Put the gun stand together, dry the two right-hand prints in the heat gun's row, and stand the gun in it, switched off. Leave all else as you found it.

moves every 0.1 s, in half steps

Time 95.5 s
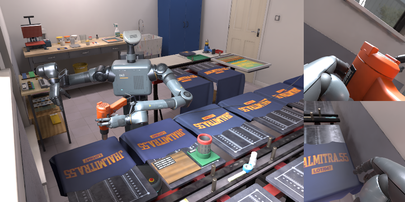C526 R364659563532591524482531407071t517487622i529605624m506544575r487540567e335654647 L426674540421527555560515579074t517495624i528400625m506408625r486457556e550667587

L450498484500502500500i503514503m497525496e454500476
L456496482500502500500i503514503m497525496e454498478
L458496483i503514503m497525496e456500482
L461498484500500500500i503514503m497525496e459498485
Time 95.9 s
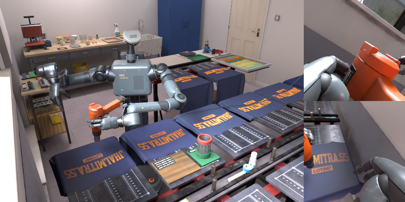C526 R364659563532591524482531407071t517487622i529605624m506544575r487540567e335654647 L416674536422527556561516578074t517495624i528400625m506408625r486457556e540669583

L463498485498498501500i503514503m497525496e463496485
L466496486496496501500i503514503m497525496e471494489
L467498490496494501500i503514503m497525496e476494491
L470496492496492501500i503514503m497525496e480492492
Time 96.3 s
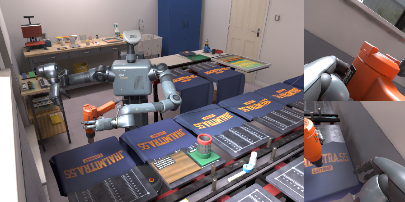C526 R364659563532591524482531407071t517487622i529605624m506544575r487540567e335654647 L408674533420528553559520578074t517495624i528400625m506408625r486457556e532669581

L472494493496492501500i503514503m497525496e482492491
L476494491498492501500i503514503m497525496e484490491
L478492493498494501500i503514503m497525496e485490493
L480488492498494501500i503514503m497525496e487486492
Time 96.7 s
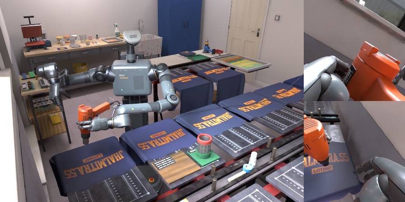C526 R364659563532591524482531407071t517487622i529605624m506544575r487540567e335654647 L403674531417528549555523580074t517495624i528400626m506408625r486457556e528668579

L482486491498494501500i503514503m497525496e489484491
L484484491498494501500i503514503m497525496e490482491
L483482489498492501500i503514503m497525496e492480490
L483476487498492501500i503514503m497525496e492476490
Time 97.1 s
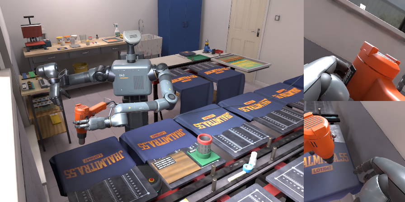C526 R364659563533591524482531407071t517487622i529605624m506544575r487540567e335655647 L399671529415528544551526582074t517495624i528400626m506408625r486457556e526666578

L483476487496490501500i503514503m497525496e488470485
L481472483496488501500i503514503m497525496e488464485
L481472481496488501500i503514503m497525496e486460484
L479470482497488503500i503514503m497525496e483452482
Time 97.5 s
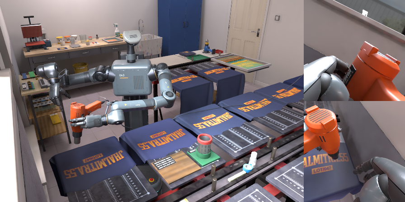C526 R364659563532591524482531407071t517487622i529605624m506544575r487540567e335654647 L394667525411528536544530585074t517495624i528400626m506408625r486457556e523660576

L478472480497486503500i503514503m497525496e483444481
L480474479497486503500i503514503m497525496e481438481
L483474481496488506500i503514503m497525496
L488476477497486503500i503514503m497525496
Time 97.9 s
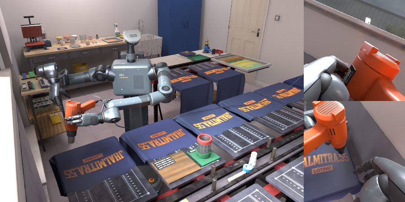C526 R364659563533591524482531407071t517487622i529605624m506544575r487540567e335654647 L389661520407526526534535587074t517495624i528400626m506408625r486457556e519650573

L491482480499486503500i503514503m497525496
L493482479499488503500i503514503m497525496
L491486480499490503500i503514503m497525496
L493486479501490502500i503514503m497525496
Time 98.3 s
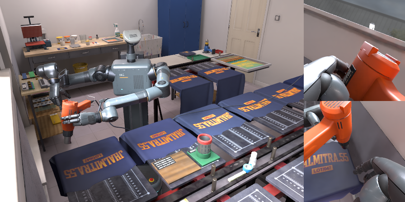C526 R364659563533591524482531407071t517487622i529605624m506544575r487540567e335654647 L387658515404524517525538589074t517495624i528400626m506408625r486457556e514641571

L496488482501490502500i503514503m497525496
Li503514503m497525496
L502496499i503514503m497525496
Li503514503m497525496
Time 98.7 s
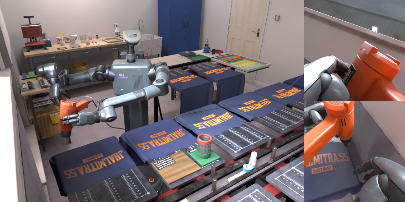C526 R364659563533591524482531407071t517487622i529605624m506544575r487540567e335654647 L386657512404523513521539590074t517495624i528400626m506408625r486457556e512639571

Li503514503m497525496
Li503514503m497525496
Li503514503m497525496
L509498495504498501500i503514503m497525496
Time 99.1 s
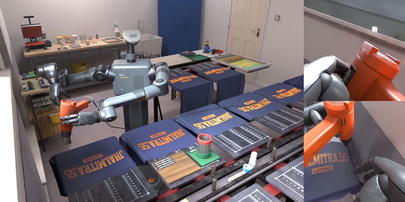C526 R364659563533591524482531407071t517487622i529605624m506544575r487540567e335654647 L386657512404523513521539589074t517495624i528400626m506408625r486457556e512639571

L519502489i503514503m497525496
L528504484504496501500i503514503m497525496
L530504483506496500500i503514503m497525496
L532506483506498500500i503514503m497525496
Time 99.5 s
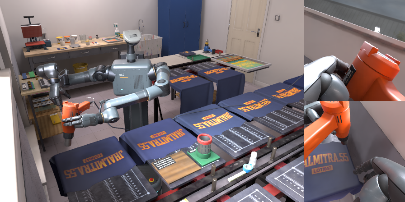C526 R364659563533591524482531407071t517487622i529605624m506544575r487540567e335654647 L391658509403523511519538591074t517495624i528400626m506408625r486457556e515639571

L533508484508500499500i503514503m497525496
L537510485508500499500i503514503m497525496
L542510486508500499500i503514503m497525496
L545514489508502497500i503514503m497525496
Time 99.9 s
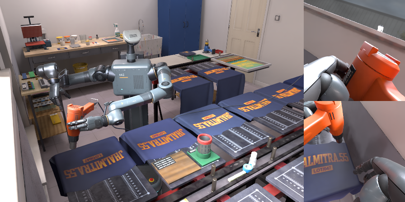C526 R364659563533591524482531407071t517487622i529605624m506544575r487540567e335654647 L398661505403522512519534592074t517495624i528400626m506408625r486457556e521644572

L545516491509504497500i503514503m497525496
L545518495509504497500i503514503m497525496
L546520497509504497500i503514503m497525496
L542520498510504499500i503514503m497525496
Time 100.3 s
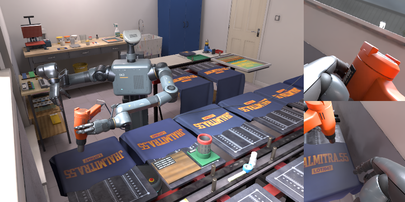C526 R364659563533591525482532407071t517487622i529605624m506544575r487540567e335654647 L406664504404524515522529593074t517495624i528400626m506408625r486457556e529652574

L540520501510506499500i503514503m497525496
L537518504508506497500i503514503m497525496
L535516505508506497500i503514503m497525496e522530514
L534514507508506497500i503514503m497525496e520524510
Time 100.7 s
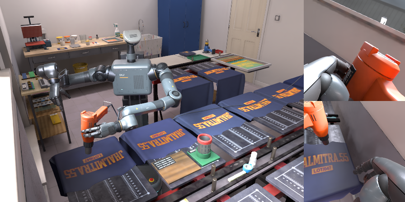C526 R364659563533591524482531407071t517487622i529605624m506544575r487540567e335654647 L416670504405525520526524593074t517495624i528400626m506408625r486457556e533662578

L533514510509508497500i503514503m497525496e518518511
L534510512509508497500i503514503m497525496e518512511
L534508512508508497500i503514503m497525496e520508510
L536508513508508499500i503514503m497525496e523506511
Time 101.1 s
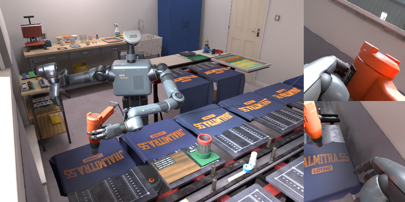C526 R364659563533591524482531407071t517487622i529605624m506544575r487540567e335655647 L423673507407526527532519593074t517495624i528400626m506408625r486457556e538666581

L539504514510508499500i503514503m497525496
L539502520507508495500i503514503m497525496
L540500529503510497500i503514503m497525496
L541498532503510497500i503514503m497525496
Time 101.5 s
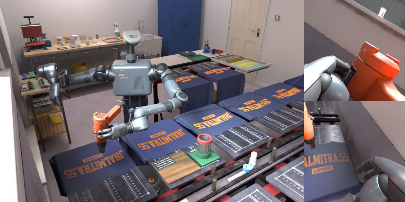C526 R364659563533591525482532407071t517487622i529605624m506544575r487540567e335654647 L430674510409526532537515592074t517495624i528400626m506408625r486457556e544667584

L542496536502510495500i503514503m497525496
L543492538501512496500i503514503m497525496
L543494538501512497500i503514503m497525496
L543492538503512497500i503514503m497525496
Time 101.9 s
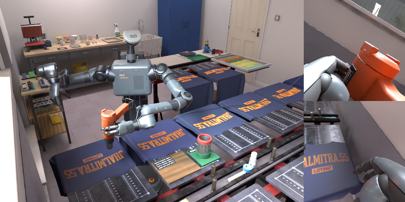C526 R364659563533591525482532407071t517487622i529605624m506544575r487540567e335654647 L439674518412528539544515588074t517495624i528400626m506408625r486457556e552668589

L541490539502510495500i503514503m497525496
L537488538501510497500i503514503m497525496e534490518
L533488539503510497500i503514503m497525496e532490519
R507494495499500496500 L530484536503508497500i503514503m497525496e529490517
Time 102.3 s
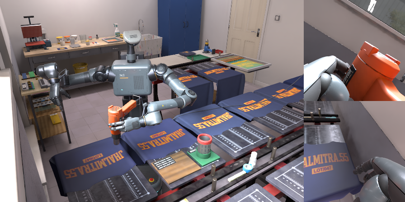C526 R364659563533591525482532407071t517487622i529605624m506544575r487540567e335655647 L448672527416530546551514585074t517495624i528400626m506408625r486457556e560667593

R517486488495500493500 L526484533503508497500i503514503m497525496e527486516
R536476475490502484500 L521484531504508499500i503514503m497525496e522488514
R554464460487502475500 L515480526i503514503m497525496e516488509
R565456450483502470500 L511478519502504499500i503514503m497525496e513490508
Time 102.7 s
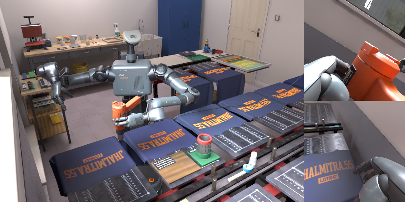C526 R372654557543588519484528405071t517487622i529605624m506544575r487540567e335654643 L453669534419530550555513582074t517495624i528400626m506408625r486457556e565665597

R570454446483502468500 L509478514i503514503m497525496e512486504
R572454445482502466500 L507476508503502497500i503514503m497525496
R572452445482504466500 L503474501i503514503m497525496
R572452445481504464500 L501472496i503514503m497525496
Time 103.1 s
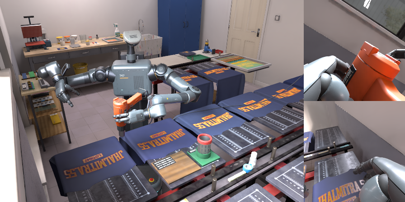C526 R387644545563578508488519403071t517487622i529605624m506544575r487540567e335654634 L454665536420531551556512582074t517495624i528400626m506408625r486457556e567662597

R570454446479502465500 L499472492502500499500i503514503m497525496
R566462452480504467500 L498470488500498500500i503514503m497525496
R561472462482504466500 L497470484i503514503m497525496
R553484475481504464500 L496462476502496499500i503514503m497525496
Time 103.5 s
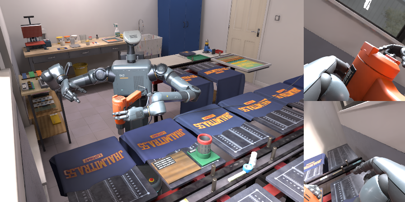C526 R402636534579561497490509401071t517487622i529605624m506544575r487540567e338658626 L454659533419531550555513582074t517495624i528400626m506408625r486457556e566660595

R544496487479504465500 L496454463503492497500i503514503m497525496
R538502493480504467500 L493446449503486497500i503514503m497525496
R537502496480504467500 L492444439502484499500i503514503m497525496e481460470
R539504495481504469500 L490444429502482499500i503514503m497525496e476456468
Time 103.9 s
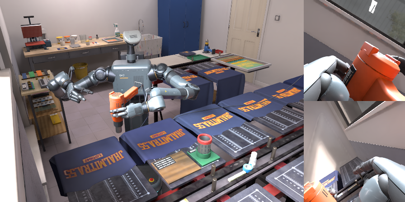C526 R411634531590541489488498401071t517487622i529605624m506544575r487540567e343672626 L452650524416531544550512586074t517495624i528400626m506408625r486457556e562654590

R540506494483504468500 L491444420503480497500i503514503m497525496e469458466
R539504495482504466500 L490444417503480497500i503514503m497525496e465458468
R539504495482504466500 L488448417502480499500i503514503m497525496e461456467
R542504494484502472500 L489452419502478499500i503514503m497525496e460456469
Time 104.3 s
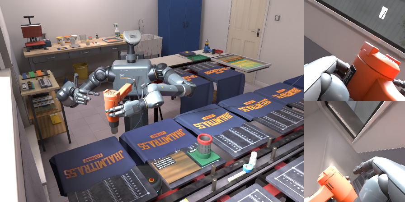C526 R420634529597513481483487402071t517487622i529605624m506544575r487540567e352686628 L449638504410532531536511593074t517495624i528400626m506408625r486457556e554646583

R549502494486502479500 L490456423501478497500i503514503m497525496e459458472
R557498493491502486500 L491462431503482497500i503514503m497525496e458464476
R561498492 L492468441504484499500i503514503m497525496e461466480
R550496491499500496500 L494474453502486499500i503514503m497525496e469472485
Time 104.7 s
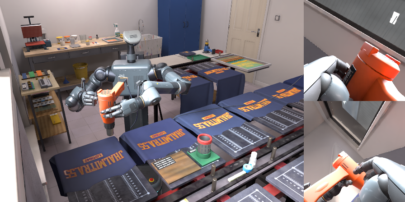C526 R432634527598501480480483404071t517487622i529605624m506544575r487540567e359692624 L447631489407532519524510597074t517495624i528400626m506408625r486457556e545639577

R534498495 L497482467502490499500i503514503m497525496e480484490
R519498500 L499490484502494499500i503514503m497525496e487490494
L501494496i503514503m497525496e497496499
L501496502i503514503m497525496e502498499
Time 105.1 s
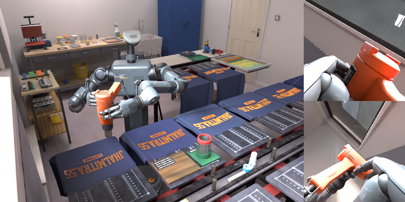C526 R437634526598500480480483404071t517487622i529605624m506544575r487540567e360692621 L446629483407532515519511598074t517495624i528400626m506408625r486457556e542637576

Li503514503m497525496e502496499
Li503514503m497525496
Li503514503m497525496
R501500502 Li503514503m497525496
Li503514503m497525496
R504500501 Li503514503m497525496
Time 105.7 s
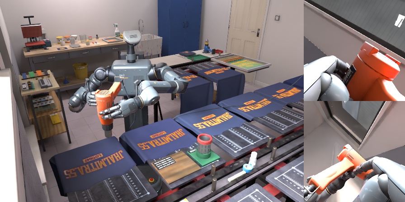C526 R437634526598500480480483404071t517487622i529605624m506544575r487540567e360692622 L446629483406532514519511598074t517495624i528400626m506408625r486457556e542637576

R516500499 Li503514503m497525496
R531502498499500503500 Li503514503m497525496
R541504496 Li503514503m497525496
R547504494e519504474 Li503514503m497525496
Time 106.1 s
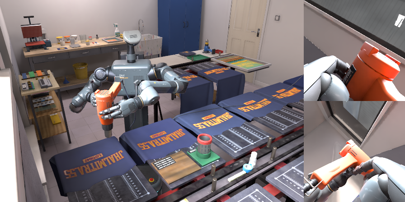C526 R443634525598501480480482404071t517487622i529605624m506544575r487540567e361691618 L446629483407532514519511598074t517495624i528400626m506408625r486457556e542637576

R544502493 Li503514503m497525496
R538498493 Li503514503m497525496
R530494496 Li503514503m497525496
R523488498 Li503514503m497525496
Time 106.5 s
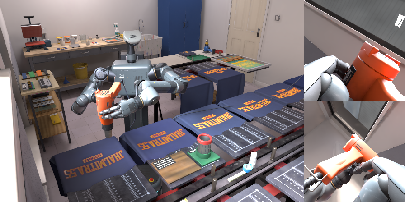C526 R452634523598501480480482404071t517487622i529605624m506544575r487540567e365692613 L446629483406532514519511598074t517495624i528400626m506408625r486457556e542637576

R513480502 Li503514503m497525496
R504478501 Li503514503m497525496
R499482496 Li503514503m497525496
R497490491 Li503514503m497525496
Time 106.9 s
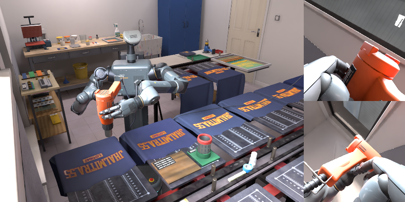C526 R452631522598501480480482404070t517487622i529604624m506544575r487540567e366690610 L446629483406532514519511598074t519495624i528400625m506409625r486457556e542637576

R495496487 Li503514503m497525496
R496500482i500503499 Lt507451489i503514503m497525496
R496500482 Li503515503m497525496
R496500482 Lt506451489i503515503m497525496
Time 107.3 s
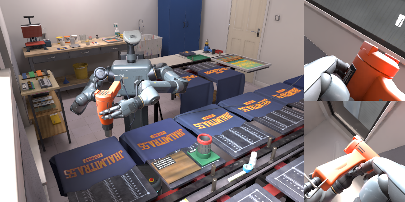C526 R452631518598501480480482404069t517487622i529601625m506544575r487540567e366689608 L446629483406532515519510598074t519494624i528400625m506408625r486457556e542637576

R495502480i501506498 L499496504i503515503m497525496
R495500485i501506498 Li503515503m497525496
R496500489i501508497 Li503515503m497526496
R498502494i501507497 Li503515503m497526496
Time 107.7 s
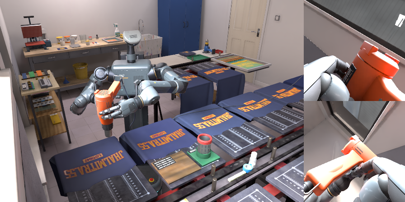C526 R451632515598501480480482404069t517487622i529602625m506544575r487540567e366688606 L446629483406532515519510598074t519493624i529399625m506407625r486457556e542637576

R498512501i501508496 Lt506453489i503515503m497526496
R493522509i501509496 Li503516503m497527496
R477522512 Li503516503m497528496
R460516514i500505499 Li503515503m497528496
